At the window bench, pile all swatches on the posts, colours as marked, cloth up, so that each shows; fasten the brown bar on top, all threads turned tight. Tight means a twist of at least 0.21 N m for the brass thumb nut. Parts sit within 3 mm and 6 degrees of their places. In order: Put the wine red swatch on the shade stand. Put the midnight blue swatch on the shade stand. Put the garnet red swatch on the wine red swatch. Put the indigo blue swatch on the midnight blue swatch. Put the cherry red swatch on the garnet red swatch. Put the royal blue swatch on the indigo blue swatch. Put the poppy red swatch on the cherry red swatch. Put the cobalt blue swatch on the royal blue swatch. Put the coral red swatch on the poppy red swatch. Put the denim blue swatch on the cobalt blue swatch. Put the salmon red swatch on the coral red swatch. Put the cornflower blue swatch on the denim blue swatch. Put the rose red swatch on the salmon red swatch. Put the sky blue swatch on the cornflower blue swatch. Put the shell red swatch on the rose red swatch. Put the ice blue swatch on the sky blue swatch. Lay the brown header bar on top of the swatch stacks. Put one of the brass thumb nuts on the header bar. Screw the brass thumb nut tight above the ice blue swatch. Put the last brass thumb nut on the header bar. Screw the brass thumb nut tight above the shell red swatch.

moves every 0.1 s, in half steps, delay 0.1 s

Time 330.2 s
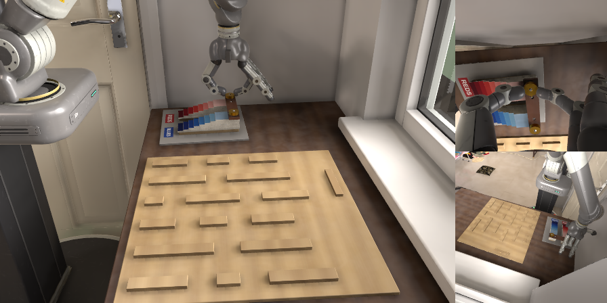C530 R500620539500600503600500494020t500477658i530616665m500520660r470617663e454492471

R498500499501596503500i500495503r500492505
R498500499500560500500i500495503r500492505
R500500500500520500500i500494504r500493504
Ri500494504r500493504
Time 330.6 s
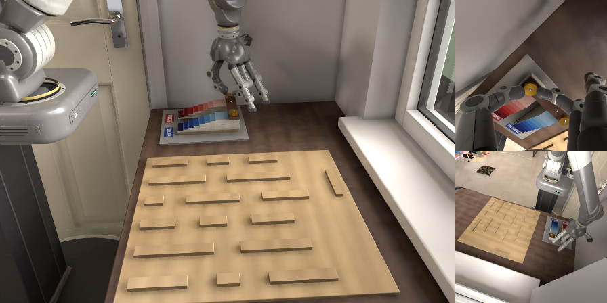C530 R500620538500600503575501434020t500477658i530608670m500520660r470607671e451490475

hold
Rt500505498i500499500m500492497
Rt500502499i500502499m500497499r500502499
R500500500500492500500t500499500i500503498m500501500r500503498
R500500500500452500500t500498500m500502500
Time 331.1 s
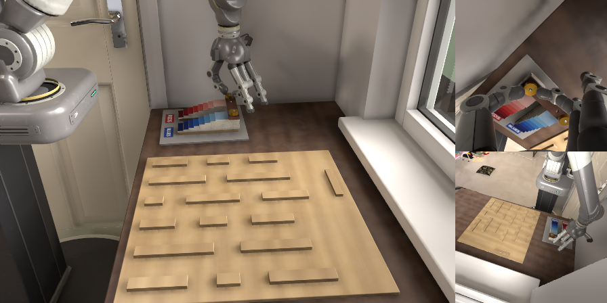C530 R500620538500600503575502433020t500477658i530602673m500520660r470600674e452490475

R500500500501412498500t500497500m500503500
R500500500501398498500e519516471
R499500502499396497500t500499500i500507496m500502500r500508496
R500500500499396497500i500513491r500514491
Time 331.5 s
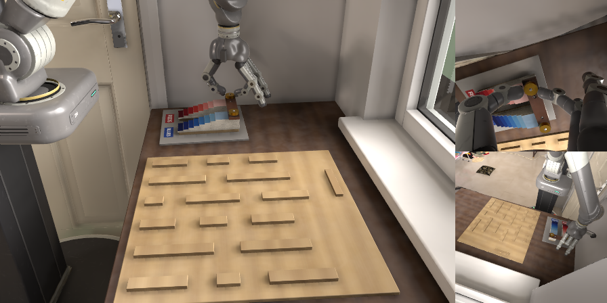C530 R500620539500600503598501482024t500474658i530605672m500522660r470603672e454492472

R500500500501400498500i500511492r500514490e516520472
R500500500501432498500i500509492r500506495
Rt500501500i500509492r500505496
R499500502500496500500i500509492
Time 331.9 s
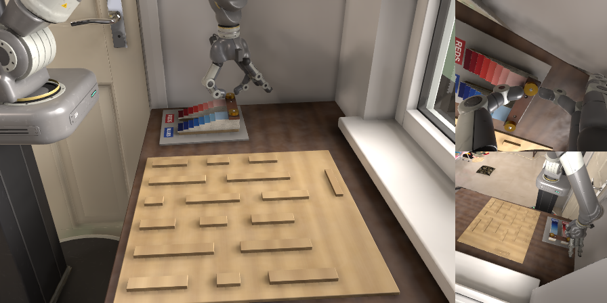C530 R500620539500600503589499546026t500474658i530614666m500523660r470615666e457495467

Ri500508494r500505496
Ri500507494r500505496
Rt500502500i500505495m500497500r500508493
Rt500505500m500495500
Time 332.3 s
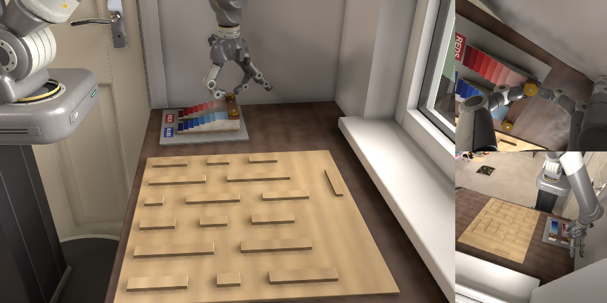C530 R500620539500600503586498551025t500475658i530622659m500523660r470618663e457495467

R498498499500502500500m500495500
Rt500499500m500495500
R500500500500502500500t500503498i500498502m500492496r500501499
Rt500509494i500495505m500483490r500498502
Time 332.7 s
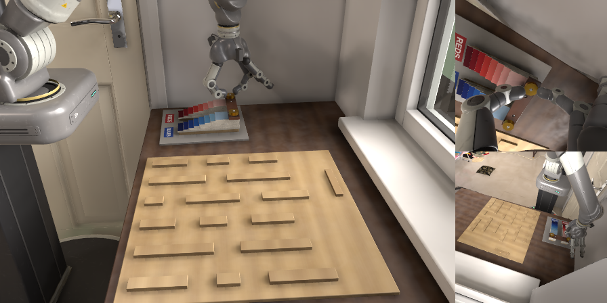C530 R500619539500600503587498550020t500477659i530624657m500520661r470622659e457495467

R498500499500504500500t500515491i500493506m500476484r500494505
R498500499499538502500i500492506r500492506
R498500499499580502500t500516491i500492506m500474484r500491507
R498500499499600502500i500492506r500492506e488484521
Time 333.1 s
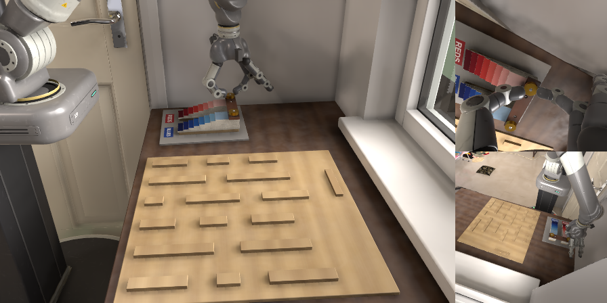C530 R500619539500600503592499539020t500477658i530617663m500520661r470616664e457495468

R499500497501604503500i500492505r500493505
R499500497501606503500i500492505r500497502
R498500499499606502500i500492505r500499501
R498500499499578502500i500492505
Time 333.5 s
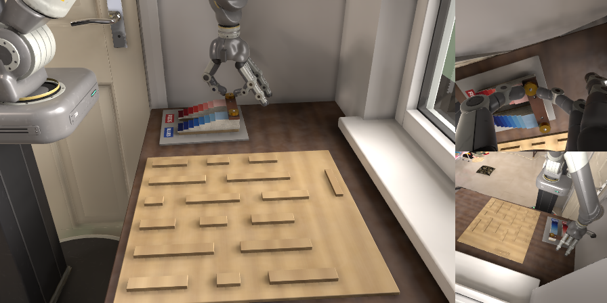C530 R500619539500600503593501463019t500477659i530607670m500520661r470608670e453491473

R498500499499534502500i500492504
hold
hold
Rt500512494i500499501m500481490r500501499
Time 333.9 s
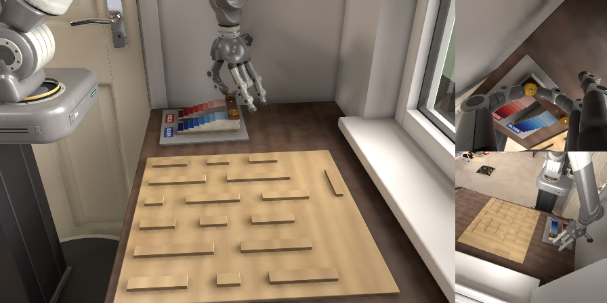C530 R500619538500600502575502434019t500477659i530597675m500520661r470607671e451489476

Rt500504498i500501500m500494497r500501500
R498500499500498500500t500499500m500501500
R498500499500490500500t500497500m500502500
R498500499501454498500t500496500m500504500r500501500e509510482
R500500500501416498500r500498501
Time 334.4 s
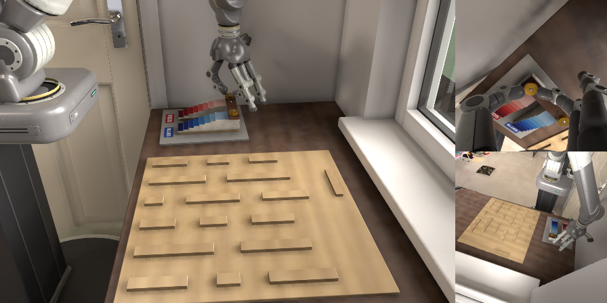C530 R500619538500600502580502440022t500476659i530598675m500521661r470607671e452489476

R502500501501398498500t500499500i500510494r500506496
R502500501501396498500i500515491
R500500500499396497500t500501499i500520487m500500499r500517488e521518472
R500500500500398496500i500515489r500511491
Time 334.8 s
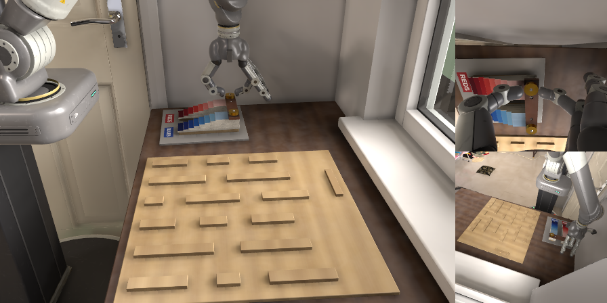C530 R500620539500600503599500512027t500474658i530610669m500524661r470611668e455493470

R500500500501432498500i500510492r500506495
R499500502500476500500i500505496r500505496
hold
Ri500504497
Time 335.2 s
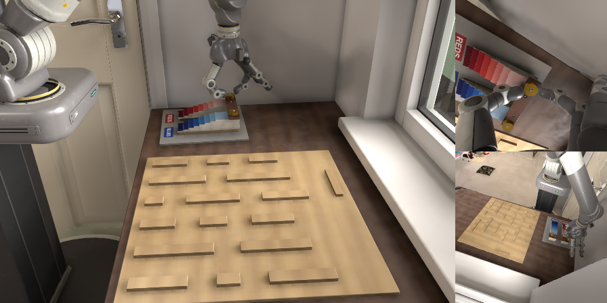C530 R500620539500600503586498551026t500474658i530622660m500523660r470618663e457495466

Rt500502500m500498500r500505495
Rt500505500m500495500
Rr500503497
Rt500504500m500495500
Rt500500499m500498499
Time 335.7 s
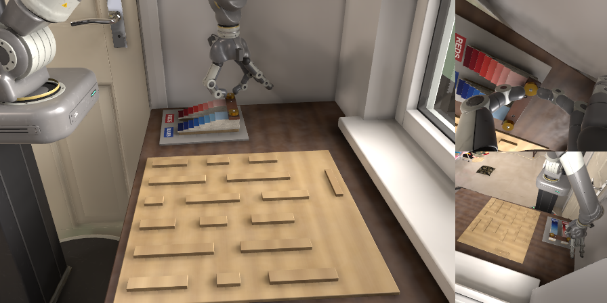C530 R500619539500600503587498550020t500477658i530624658m500520660r470621661e457495467

R501502498500502500500t500506496i500498501m500488494r500501499
R501502498500506500500t500511493i500495504m500480488r500498502
R501500498499538502500t500514492i500492506m500476486r500494505
R501500498501578503500i500493505r500493505
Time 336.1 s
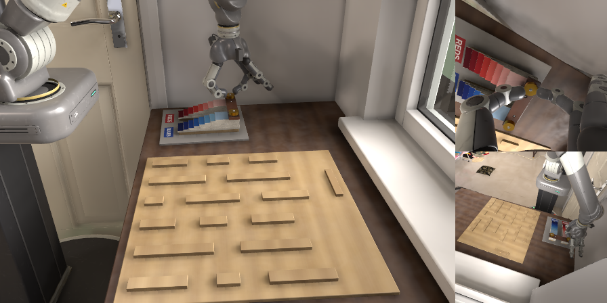C530 R500620539500600503589499545019t500477658i530616664m500520660r470618663e457495467

R499500497501600503500t500516491i500496503m500475485r500492506e486486520
R499500497499606502500i500499501r500494504
R498500499499606502500r500494504
R498500499499604502500e483486525
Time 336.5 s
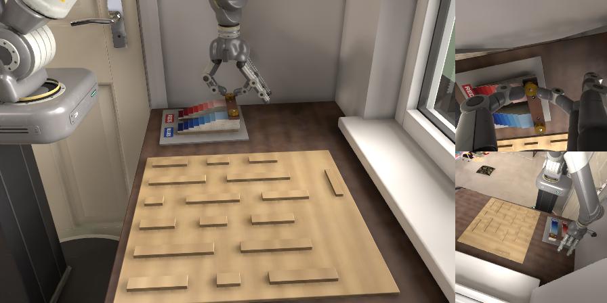C530 R500619539500600503598500483019t500477658i530608670m500520660r470611668e454492471

R498500499501576503500i500499500r500495503
R498500499499536502500
R498500499500510500500
R500500500500498500500i500495503r500497502
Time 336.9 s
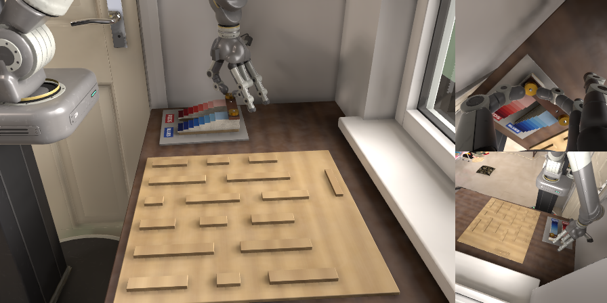C530 R500619539500600502575502433019t500477658i530607670m500520660r470605672e452490475

Ri500493504
hold
Rr500500499
Ri500497501r500501499
Rt500513493i500498501m500479489r500501499
Rt500505497i500501500m500492496
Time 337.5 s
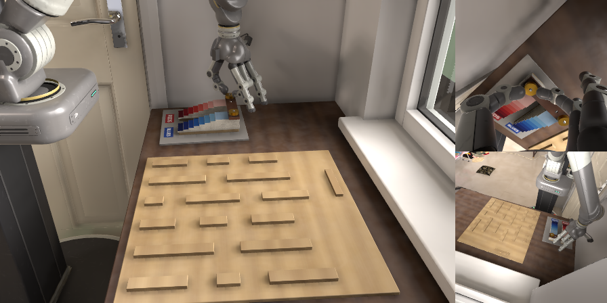C530 R500619539500600503576502435019t500477658i530600674m500520660r470602674e452490475

Rt500499500i500502499m500501500r500499501
Rt500498500m500502500
Rt500496500m500504500
Rt500497500i500506497r500505497
Ri500515491m500502500r500513492
Ri500515490r500513491
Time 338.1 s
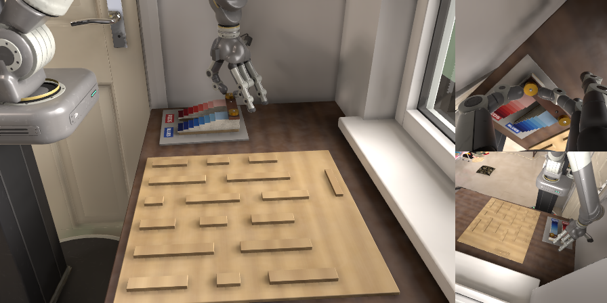C530 R500620539500600503576502435025t500474658i530604672m500523660r470605672e452490475

Rt500501500i500511492r500511492
Ri500508493r500510492
Ri500508493r500509493
hold
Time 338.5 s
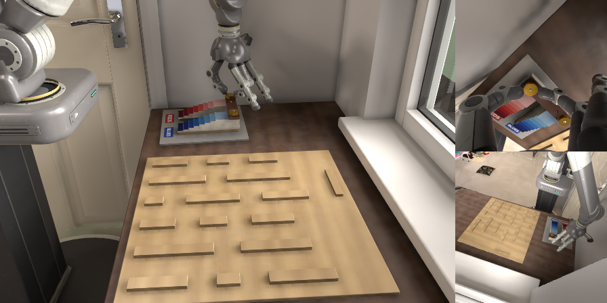C530 R500620539500600503576502435025t500475658i530619662m500523660r470620661e452490475

Ri500504496r500503497
hold
Rr500503497
hold
Ri500501500
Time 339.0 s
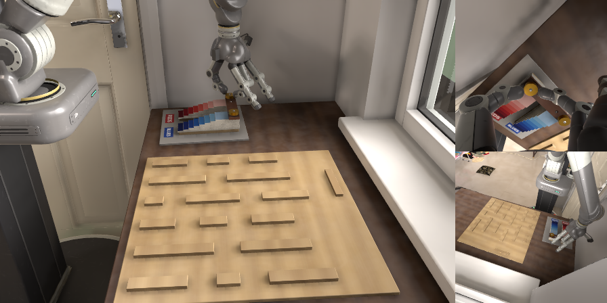C530 R500619539500600503576502435025t500475658i530624657m500523660r470621660e452490475

R500500500500496500500
R500500500501462498500r500504496
R501500498501420498500
R501500498501402498500
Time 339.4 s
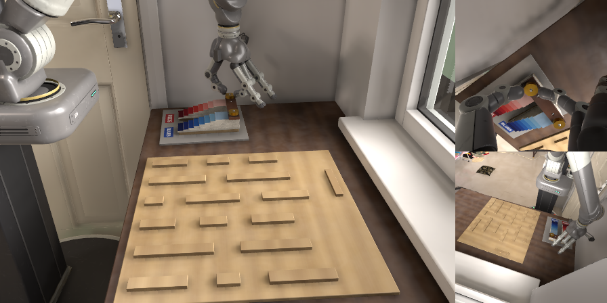C530 R500619539500600503588501452025t500475658i530625657m500523660r470622659e452490474

R500500500501398498500e519518471
R500500500499398497500
R500500500499398497500
R500500500501426498500e514516480
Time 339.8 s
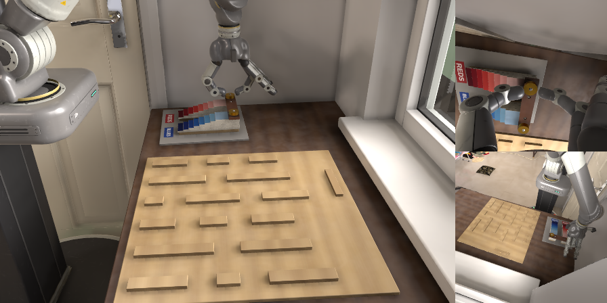C530 R500619539500600503596499528025t500475658i530625657m500523660r470622660e456494469

R500500500500468500500
hold
R499500502500500500500
hold
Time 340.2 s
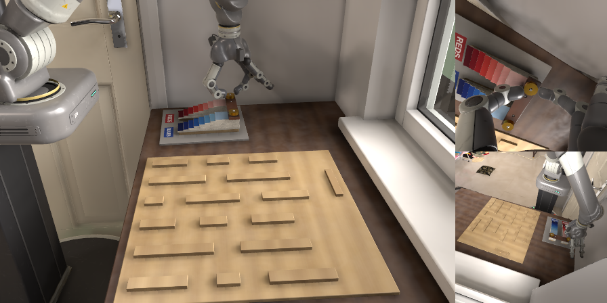C530 R500620539500600503587499550025t500475658i530625657m500523660r470622660e458496466

Rt500501500m500499500r500503497
Rt500505500m500495500
Rr500503497
R501498498500502500500t500504500m500495500
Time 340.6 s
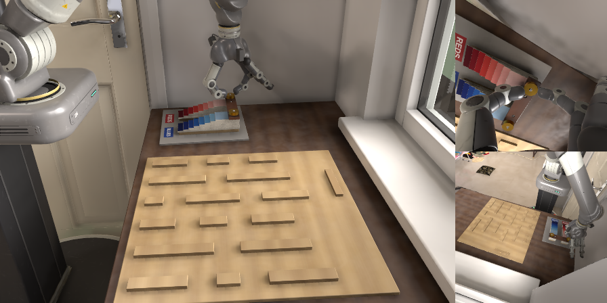C530 R500620539499600503587499550020t500477658i530625657m500521660r470621660e458496466

Rt500500499m500498499
Rt500506496i500497502m500489494r500501499
R500500500500502500500t500511492i500494505m500480488r500498502
R500500500500530500500t500515491i500493506m500476485r500494505
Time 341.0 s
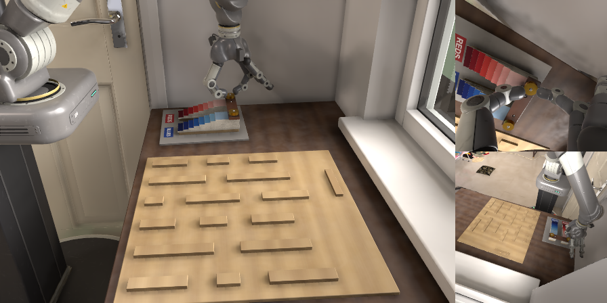C530 R500619539500600503587499549020t500477659i530622659m500520661r470620661e458496466

R500500500499572502500i500492506r500493505
R500500500499598502500t500516491i500492506m500475485r500492506e487486522
R500500500499604502500i500492506r500494504
R499500497501604503500t500517490i500492505r500493504
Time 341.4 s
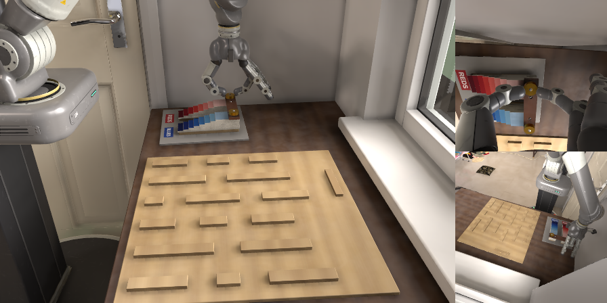C530 R500620539500600503600500506020t500477659i530614665m500520661r470612667e456493470

R500500500501606503500i500492505r500495503
R500500500499586502500i500492505r500494503
R500500500500544500500i500492504r500494503
Rr500494503
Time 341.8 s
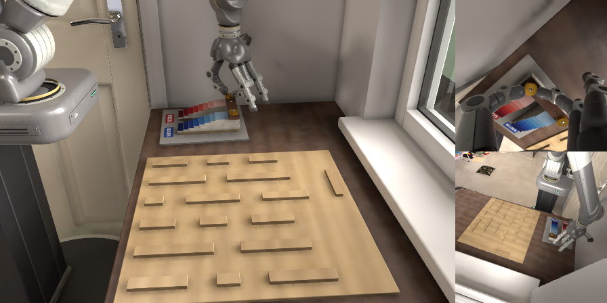C530 R500619539500600503576502435019t500477659i530604672m500519661r470604672e452490475

Ri500496502r500494503
Ri500495502r500494503
Rt500510495i500498501m500485493r500498501
Rt500501500i500501499m500498500r500503498
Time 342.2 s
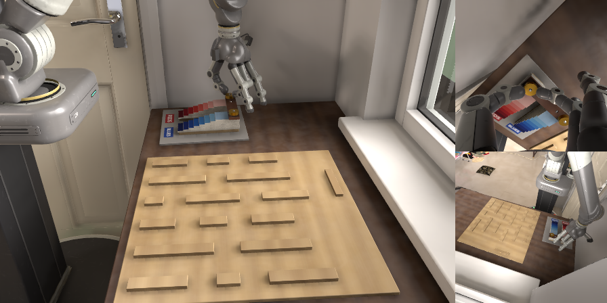C530 R500619539500600503575502434019t500477659i530597675m500519661r470597676e451490476

Rt500499500m500501500r500504498
R498500499500500500500t500497500m500503500
R500500500500478500500t500496500m500505500e508506488
R500500500501436498500i500508496m500504500r500507496
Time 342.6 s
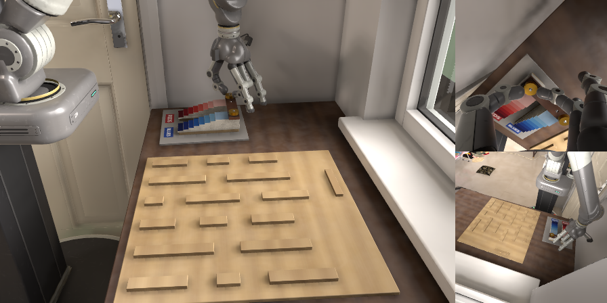C530 R500619538500600503576502435022t500475659i530598674m500521661r470601674e451490476

R500500500501406498500t500499499i500514492m500502499r500515491
R500500500499396497500t500501499i500516490m500500499r500516489e520518474
R502500501499396497500i500515490r500514489
R502500501501396498500i500512491r500510492
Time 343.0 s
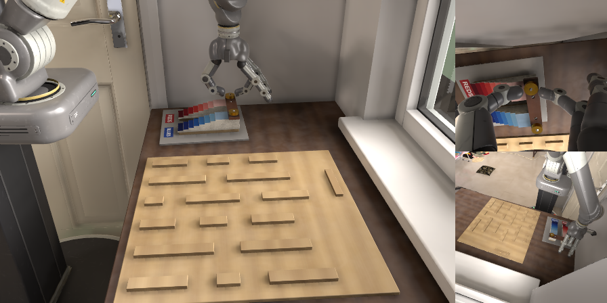C530 R500620538500600503600500490027t500474659i530611667m500523660r470614666e455493470

R499500502501410498500i500508494
R500500500501450498500i500504496r500504497
hold
Ri500502499
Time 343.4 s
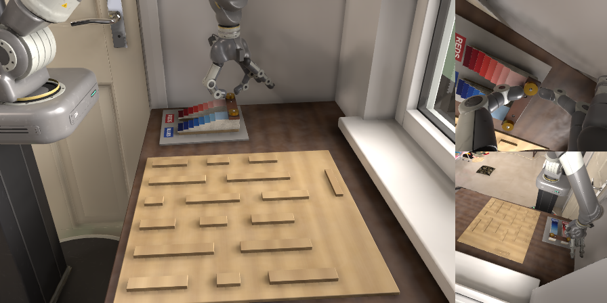C530 R500620539500600503586498550026t500474658i530623658m500523660r470624657e457495467

hold
Rt500505500m500495500
hold
Rt500505500m500495500
R500500500500502500500t500500499m500499499
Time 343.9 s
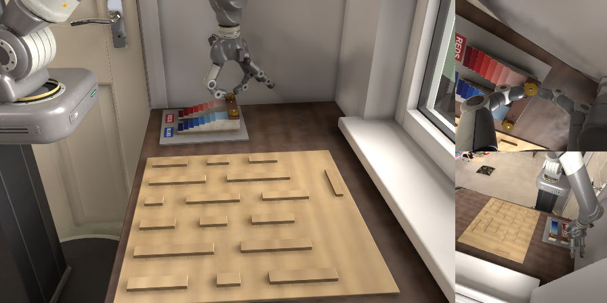C530 R500620539500600503587499550020t500477659i530625657m500520660r470625657e457495467

R500500500t500505496i500496503m500489494r500497503
Rt500511493i500493506m500481489r500493506
R500500500499514502500t500515491i500492506m500476485r500493506
R500500500499554502500i500492506r500492506e496496509
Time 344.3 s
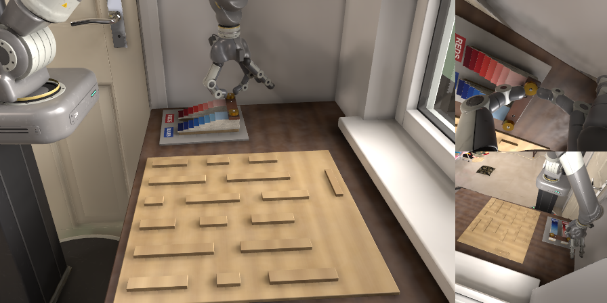C530 R500620539500600503587499549020t500477658i530621660m500520660r470622660e457495467

R500500500499592502500t500516491i500492506m500475485r500492506
R501498498499604502500i500492505r500492506
R500498500499604502500i500492505r500492505
R500500500501606503500i500492505r500492505e483484521
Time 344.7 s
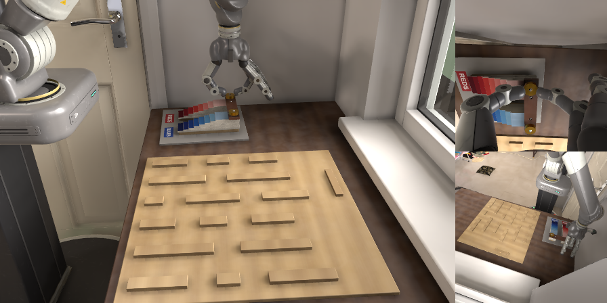C530 R500620538499600502600501494020t500477659i530611667m500520660r470612667e455493471

R500500500502598501500i500492504r500494504
R499500497500562500500i500492504r500493504
Ri500493504r500496502
hold
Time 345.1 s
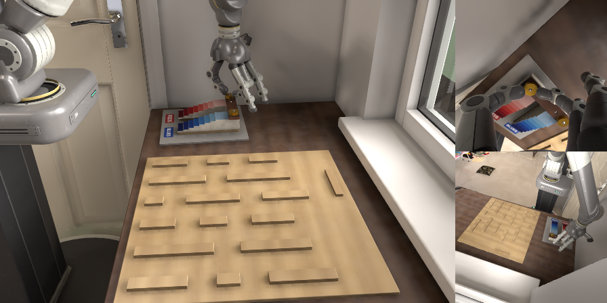C530 R500620538500600503575502434019t500477659i530601672m500519660r470603673e452490475

Ri500495503r500498501
Rt500513493i500498501m500481490
Rt500504498i500501499m500493497r500499500
Rt500499500i500503498m500501500r500501499
Rt500498500m500502500
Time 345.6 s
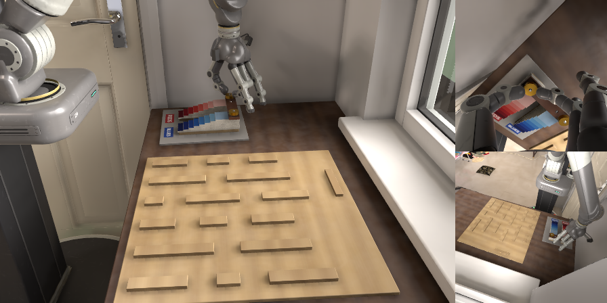C530 R500620538500600503575502434019t500477659i530596676m500519660r470600675e452490475

R498500499500492500500t500496500m500504500
R500500500500454500500i500504498r500504498
R500500500499414497500t500498499i500514492r500513492e519516476
R502500501499398497500t500500499i500518489r500516490
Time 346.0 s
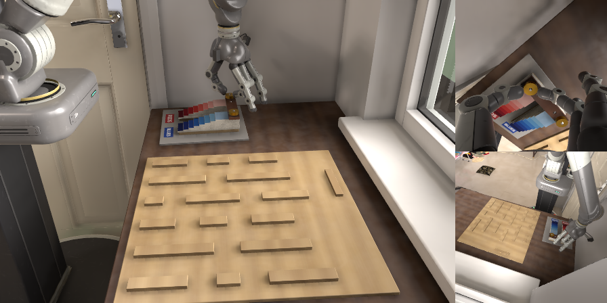C530 R500620538500600503579502439024t500474659i530599674m500522660r470601673e452490474

R500500500501396498500t500501499i500517489r500516489
R499498502501396498500i500512491r500511491
R500500500501400498500t500501500i500508494r500507494e517520475
R500500500498434499500i500505496
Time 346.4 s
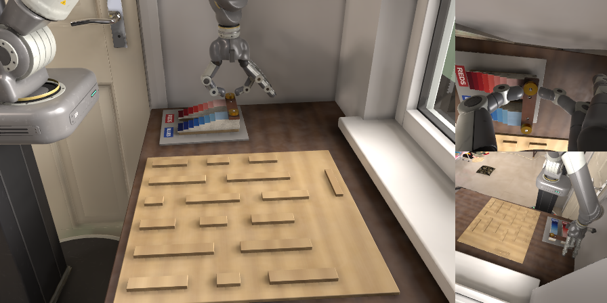C530 R500620538500600503599500512026t500474658i530618662m500523660r470619662e456494468

R500500500500474500500r500503498
hold
hold
Rt500502500m500497500
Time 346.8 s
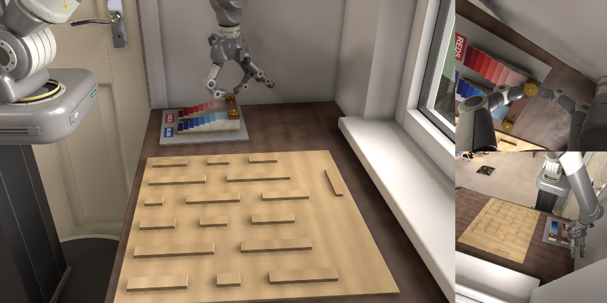C530 R500619539500600503586499551025t500474658i530624657m500523660r470625657e458496466

R500500500500502500500t500505500m500495500
Rm500495500
R500500500500502500500t500504500m500495500
Rt500502498m500494497
